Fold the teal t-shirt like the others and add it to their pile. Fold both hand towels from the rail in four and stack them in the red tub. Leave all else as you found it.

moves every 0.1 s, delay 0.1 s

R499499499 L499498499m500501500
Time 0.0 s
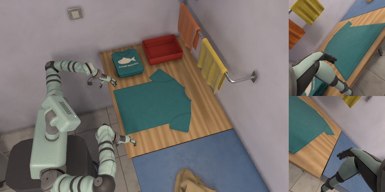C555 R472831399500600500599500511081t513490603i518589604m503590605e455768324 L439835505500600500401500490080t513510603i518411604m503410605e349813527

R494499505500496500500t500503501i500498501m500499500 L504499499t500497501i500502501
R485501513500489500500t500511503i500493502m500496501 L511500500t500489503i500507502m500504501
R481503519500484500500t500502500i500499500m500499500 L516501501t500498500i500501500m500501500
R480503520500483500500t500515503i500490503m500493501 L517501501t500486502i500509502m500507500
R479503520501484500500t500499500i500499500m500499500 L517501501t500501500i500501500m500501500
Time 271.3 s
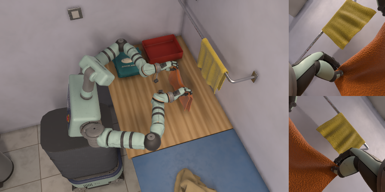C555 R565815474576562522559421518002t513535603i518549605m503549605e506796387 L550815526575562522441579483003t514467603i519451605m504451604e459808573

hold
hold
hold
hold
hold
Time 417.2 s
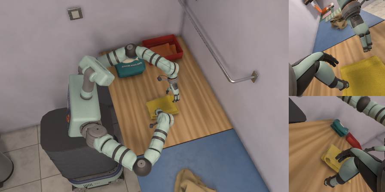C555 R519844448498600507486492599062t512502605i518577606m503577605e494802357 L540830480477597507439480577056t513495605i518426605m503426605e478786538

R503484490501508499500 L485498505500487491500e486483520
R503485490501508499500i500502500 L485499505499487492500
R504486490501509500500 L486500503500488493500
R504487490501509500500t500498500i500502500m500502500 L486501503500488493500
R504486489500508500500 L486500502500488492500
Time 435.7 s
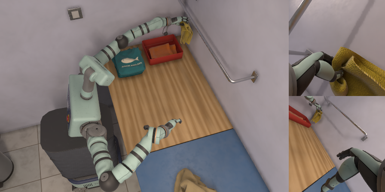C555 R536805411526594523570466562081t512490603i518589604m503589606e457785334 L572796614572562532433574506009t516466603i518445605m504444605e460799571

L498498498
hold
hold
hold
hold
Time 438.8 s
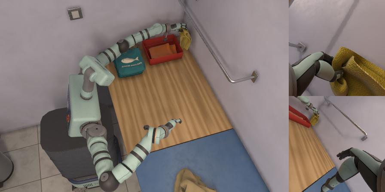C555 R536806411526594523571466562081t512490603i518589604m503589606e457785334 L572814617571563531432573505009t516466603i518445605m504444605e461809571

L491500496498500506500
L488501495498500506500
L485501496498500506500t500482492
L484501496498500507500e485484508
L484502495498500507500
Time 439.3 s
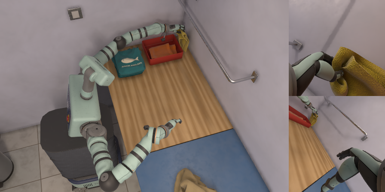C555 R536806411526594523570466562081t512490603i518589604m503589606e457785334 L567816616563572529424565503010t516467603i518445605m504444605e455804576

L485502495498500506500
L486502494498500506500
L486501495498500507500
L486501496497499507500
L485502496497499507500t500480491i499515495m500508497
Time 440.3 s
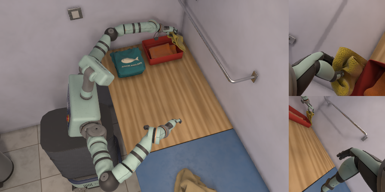C555 R536806411526594523571466562081t512490603i518589604m503589606e457785334 L552821612543587524411545496010t516469604i518447605m504446605e442791582

L487504496498500504500t500478490
L488504496498500504500i499514495
L488505497498499505500e497497499
L488506497498499505500e499496500
L488506497499500504500
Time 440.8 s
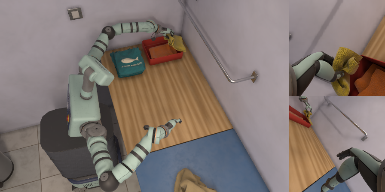C555 R536806412526594523570466562081t512490603i518589604m503589606e457785334 L546825611534592521407536493010t516469604i518448605m503447604e438789583

L488505497499500504500
L489506497498500505500
L490506496498500504500
L490506497499500504500
L490506497499500504500
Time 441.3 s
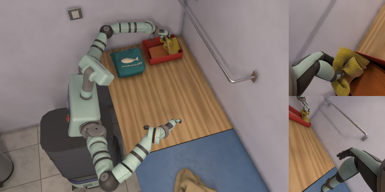C555 R536806411526594523571466562081t512490603i518589604m503589606e457785334 L540830609527595518404528492010t516470604i518448605m503447604e434788584

L490506497499500504500
L490506497499500503500
L491506498499500503500
L491507497499500504500
L492506497499500504500
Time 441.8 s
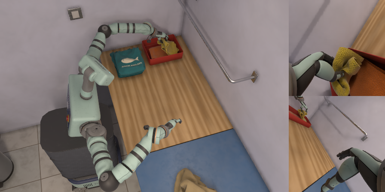C555 R536806411526594523571466562081t512490603i518589604m503589606e457785334 L535834608520596517403522491009t516470604i518448605m503447604e432788585

L495503498
L497500499
hold
hold
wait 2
L499498498
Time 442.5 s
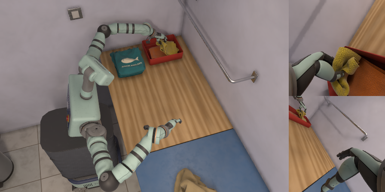C555 R536806411526594523571466562081t512490603i518589604m503589606e457785334 L533836608517597516402519491009t516470604i518448605m503447604e431788586

hold
hold
L499498499
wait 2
L495502498500500501500
L491507496499500502500
L490509496499500503500
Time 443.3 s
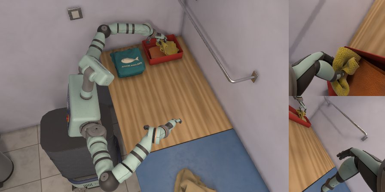C555 R536806411526594523571466562081t512490603i518589604m503589606e457785334 L532837607517597516402518491009t516470604i518448605m503447604e430788586

L490509497499500503500
L490508497499500503500
L490508496
L490508497499500503500
L490508497499500503500
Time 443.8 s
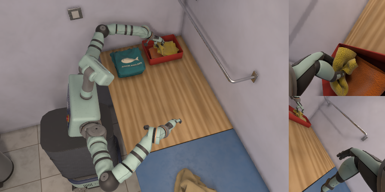C555 R536806411526594523571466562081t512490603i518589604m503589606e457785334 L527843606512598514401514491009t516470604i518448605m503448604e427789587

L491509496499500503500
L491509496499500504500
L491509497499500504500
L491508497499500503500
L491508497499500503500
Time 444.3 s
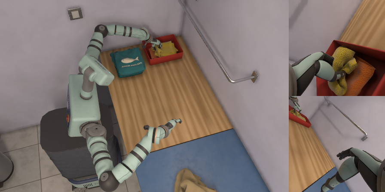C555 R536806411526594523571466562081t512490603i518589604m503589606e457785334 L522849604506599512401507491009t516470604i518448604m503448604e426790587

L492507497499500503500
L495504498
hold
hold
hold
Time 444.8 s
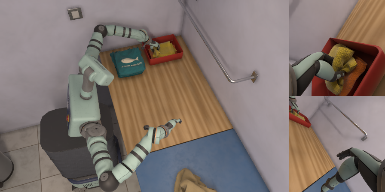C555 R536806411526594523571466562081t512490603i518589604m503589606e457785334 L520852603503599511401504491009t516470604i518449604m503448604e425790588

L500492499501500499500
L501486500502500497500
L502483500502500496500
L503481500503500496500e500494498
L504481501503500496500i499513495
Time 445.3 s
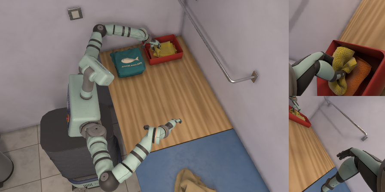C555 R536806412526594523570466562081t512490603i518589604m503589606e457785334 L521847603507599514401508491009t516470604i518448604m503448604e423789588

L505481501503500496500
L506480501503500495500
L506479501504499495500
L508477501505499495500
L510476501505499495500
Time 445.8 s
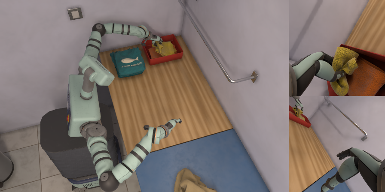C555 R536805412526594523570466562081t512490603i518589604m503589606e458785335 L525837605515597521402518491009t516470604i519448605m503447604e422787587

L511476501506499494500
L512475501506499494500
L513475501506499495500m501508497
L512476501506499495500
L511477500506499495500i498514495
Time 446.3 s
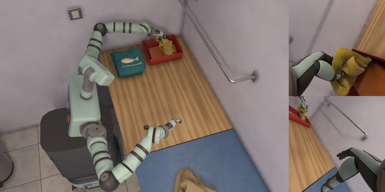C555 R536806411526594523571466562081t512490603i518589604m503589606e458785335 L532824606524592531404528491009t516469604i519448605m504447605e425785586

L511477500506499495500m500508497
L511478501506499495500
L510479501506498495500e510494495
L509480501506498495500i500515494
L509480500506499495500
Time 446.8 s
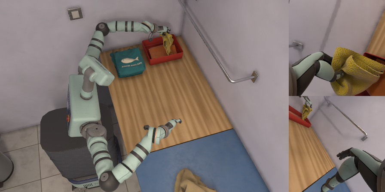C555 R536806411526594523571466562081t512490603i518589604m503589606e458785334 L539812607531586541408537492009t514468604i517447605m503446605e429783584

L508481500505498495500
L506482499505498495500
L505484499505499497500
L505485499504499497500
L505485499504498497500
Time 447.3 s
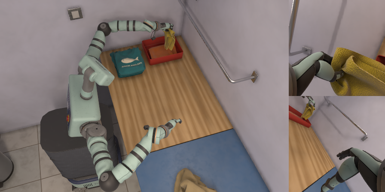C555 R536806411526594523571466562081t512490603i518589604m503589606e458785334 L544803607536579550411544494009t515468603i518447605m503446606e432781583

L504486499504498497500
L503487499504499497500
L501488499504499498500
L500492499502499498500
hold
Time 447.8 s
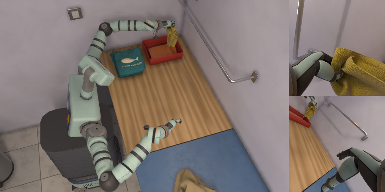C555 R536806411526594523571466562081t512490603i518589604m503589606e457785334 L546797607538574556413549494009t514468603i518447605m503446606e435780581

hold
hold
hold
hold
hold
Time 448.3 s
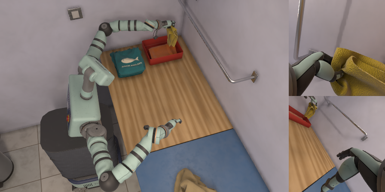C555 R536806411526594523571466562081t512490603i518589604m503589606e457785334 L546797607538574556413549494009t514468603i518447605m503446606e435780581

L498499500
hold
hold
hold
hold
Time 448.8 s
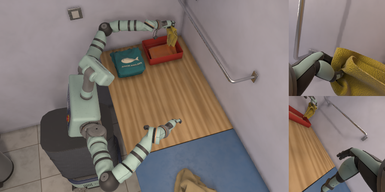C555 R536806411526594523571466562081t512490603i518589604m503589606e457785334 L546797607538574556413549494009t514468603i518447605m503446606e435781582

hold
hold
hold
hold
hold
